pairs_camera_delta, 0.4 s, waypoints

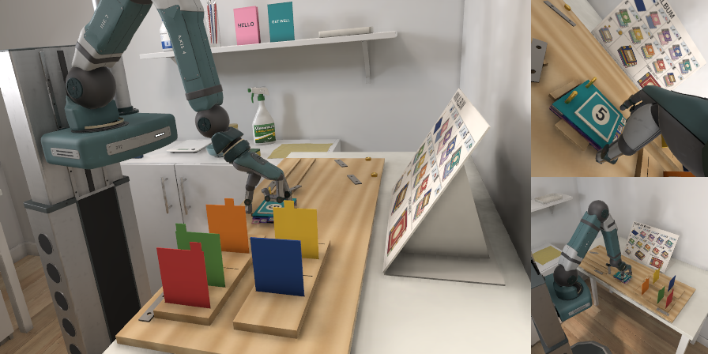R 9 73 957, 7 97 23, 95 0 -30, 59, tips 15 -3 125, 15 98 126, 6 43 74. Base. Camera 414, -9 -95 -31

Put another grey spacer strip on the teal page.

position x=+10 y=-50 z=-1 rotation rx=-0.4 ry=-1.7 rz=-1.1 grip=-19 thumb thumb_x=+0 thumb_y=+12 thumb_z=-2 index index_x=+0 index_y=-13 index_z=-2 middle middle_x=+0 middle_y=+0 middle_z=+0
